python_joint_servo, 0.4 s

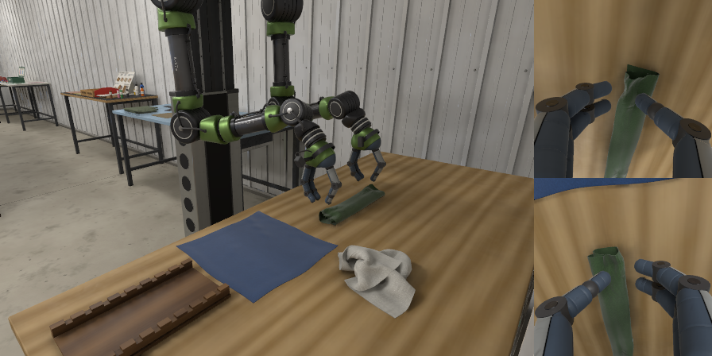R joints -20 -4 109 -18 -62 -155, 508 -101 922, 11 -1 -99, -99 4 -11, 27, tips 0 -22 145, 12 21 147, -12 21 147. L joints -15 -4 109 -15 -61 -160, 515 135 921, 11 1 -99, 99 6 11, 26, tips 0 23 145, 12 -21 146, -12 -21 147. Torso joints 718. Base. Camera 980 -808 1279, -65 68 -34, 73 69 -1
right.servo_j([-0.357, -0.063, 1.899, -0.322, -1.089, -2.709])
right.gripper.move(0.027)
right.move_thumb(0.000, -0.022, 0.145)
right.move_index(0.012, 0.021, 0.147)
right.move_middle(-0.012, 0.021, 0.147)
left.servo_j([-0.263, -0.070, 1.906, -0.265, -1.070, -2.786])
left.gripper.move(0.026)
left.move_thumb(0.000, 0.023, 0.145)
left.move_index(0.012, -0.021, 0.146)
left.move_middle(-0.012, -0.021, 0.147)
torso.move(0.718)
base.move(0.000, 0.000, 0.000)

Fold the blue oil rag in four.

right.servo_j([-0.343, -0.039, 2.018, -0.259, -1.321, -2.773])
right.gripper.move(0.026)
right.move_index(0.012, 0.021, 0.146)
right.move_middle(-0.012, 0.022, 0.147)
left.servo_j([-0.315, -0.043, 2.023, -0.241, -1.316, -2.791])
left.move_thumb(0.000, 0.022, 0.145)
